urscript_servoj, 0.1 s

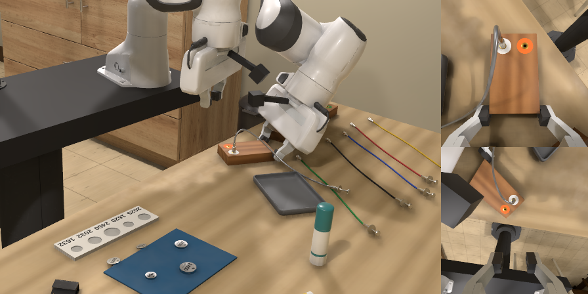R joints 33 27 3 103 -2 50 22, 590 17 123, 0 0 -100, 25 -97 0, 30. L joints -27 62 52 93 -18 54 -98, 673 115 18, -27 -46 -85, -87 50 0, 60. Camera 1353 -901 560, -57 71 -41, 76 65 7
servoj([0.5763, 0.4741, 0.0469, 1.8040, -0.0272, 0.8673, 0.3869]) # right
rq_move(159) # right
servoj([-0.4778, 1.0763, 0.9154, 1.6230, -0.3151, 0.9388, -1.7061]) # left
rq_move(64) # left

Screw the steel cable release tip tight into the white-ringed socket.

servoj([0.5762, 0.4761, 0.0469, 1.8013, -0.0271, 0.8696, 0.3865]) # right
rq_move(7) # left
